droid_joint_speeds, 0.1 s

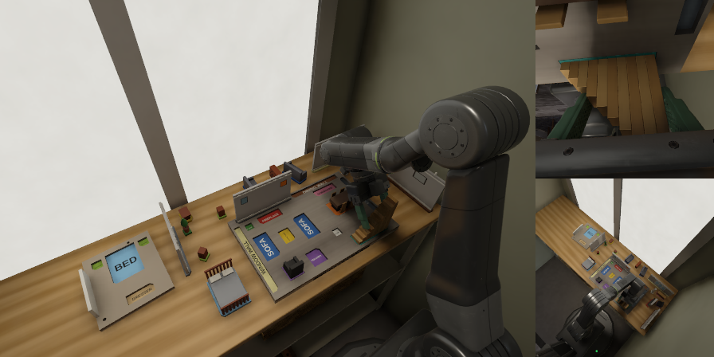R joints 8 35 89 -4 94 -5, 390 -127 73, -61 2 -79, -4 -100 0, 76. Torso joints 325. Base. Camera 130 400 731, 60 -38 -70, -55 -84 -2

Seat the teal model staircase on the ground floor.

[0.00, 0.00, 0.00, 0.00, 0.00, 0.00, 0.21, 0.000, 0.000, 0.000, 0.00]
